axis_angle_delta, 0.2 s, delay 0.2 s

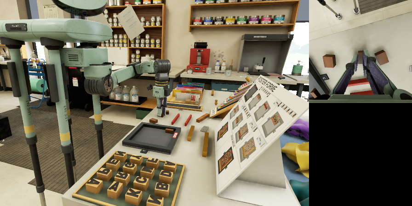R 523 111 19, 0 0 -100, 25 97 0, 12. Base. Camera 787 -818 365, -29 91 -29, 95 31 2

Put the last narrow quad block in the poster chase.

position: 0.6 -1.6 4.1; rotation: 0.02 -0.23 0.97 0.8; gripper: 0.8
base: 0.0 0.0 0.0
